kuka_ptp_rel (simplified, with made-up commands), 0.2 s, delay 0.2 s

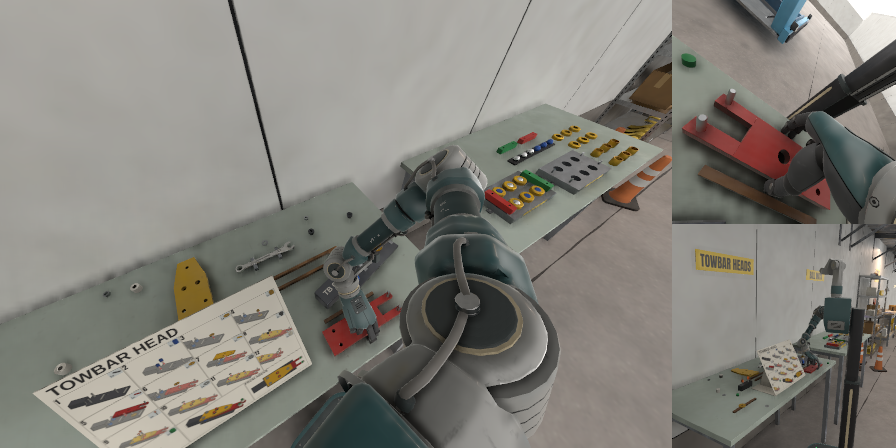R joints 65 64 -122 105 -83 62 49, 217 -280 17, -1 0 -100, -97 26 1, 76, tips 15 1 125, 23 93 125, 6 92 126, -10 40 66, -21 39 60. Torso joints 884. Base. Head -45 50. Camera 106 -60 751, 45 -45 -77, -71 -70 0

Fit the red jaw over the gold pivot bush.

GRIP(71.7)
SET_thumb({thumb_x -0.2, thumb_y 3.4, thumb_z 0.0})
SET_index({index_x 0.1, index_y -6.1, index_z 1.0})
SET_middle({middle_x -0.8, middle_y -5.3, middle_z 0.0})
